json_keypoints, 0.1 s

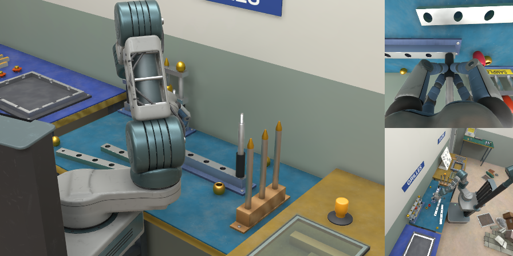R 547 31 900, 48 -12 -87, 77 54 35, 21, tips 0 -15 157, 17 0 156, 0 24 159, -22 0 158. Base. Camera -829 -721 1709, 80 40 -45, 45 -90 -1
{"arm": {"points": [490.1, 45.3, 1004.1, 531.7, 20.4, 892.5, 563.0, 42.1, 906.7], "thumb": [0.0, -15.5, 156.6], "index": [17.5, 0.0, 156.3], "middle": [0.0, 24.2, 159.2], "ring": [-22.4, 0.0, 158.3]}, "base": [0.0, 0.0, 0.000]}

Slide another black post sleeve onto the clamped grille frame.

{"arm": {"points": [492.5, 45.6, 1001.7, 533.1, 19.2, 889.6, 567.7, 43.2, 905.5], "thumb": [0.0, -18.5, 156.6], "index": [20.5, 0.0, 156.3], "middle": [0.0, 27.2, 159.2], "ring": [-25.4, 0.0, 158.3]}, "base": [0.1, 0.0, 0.000]}
